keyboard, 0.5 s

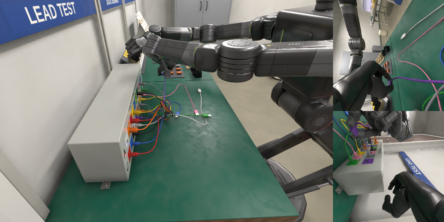R -199 268 864, -77 57 -30, 8 -38 -92, 6, tips 17 32 106, 18 62 108, 6 43 74, -10 40 66, -21 39 59. L -27 325 804, -36 77 52, -82 0 -57, 2, tips 14 -35 124, 17 -59 125, 7 -45 63, -10 -43 56, -22 -41 51. Base. Camera 431, -1 56 83, 100 2 0

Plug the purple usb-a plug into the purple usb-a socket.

R> x1 L> a17 f8 s8 k1 q18 l1 x2
